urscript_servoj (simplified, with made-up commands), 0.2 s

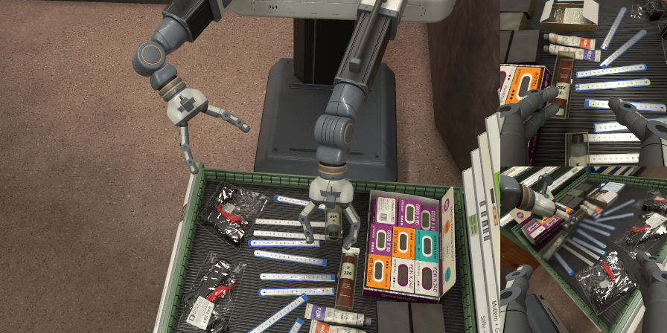R joints 28 82 63 53 -79 13, 588 -240 211, 47 64 -61, 69 -70 -20, 126, tips 0 -75 146, 12 74 147, -12 74 147. L joints -16 76 153 -17 -42 113, 732 18 94, 60 2 -80, -3 -100 -5, 63, tips 0 41 146, 12 -39 147, -12 -39 147. Torso joints 475. Camera 1305 -4 1185, -56 -13 -82, -13 99 -7
right: servoj([0.4908, 1.4340, 0.063, 0.9278, -1.3724, 0.2314])
right: rq_move(0)
right: set_thumb([0.000, -0.075, 0.146])
right: set_index([0.012, 0.074, 0.147])
right: set_middle([-0.012, 0.074, 0.147])
left: servoj([-0.2860, 1.3301, 0.153, -0.2932, -0.7310, 1.9661])
left: rq_move(127)
left: set_thumb([0.000, 0.041, 0.146])
left: set_index([0.012, -0.039, 0.147])
left: set_middle([-0.012, -0.039, 0.147])
set_torso([0.475])

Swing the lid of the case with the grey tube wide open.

right: servoj([0.4316, 1.4089, 0.086, 0.9362, -1.3857, 0.0859])
left: servoj([-0.3128, 1.3355, 0.134, -0.3494, -0.7864, 2.0160])
left: set_index([0.012, -0.040, 0.147])
left: set_middle([-0.012, -0.040, 0.147])
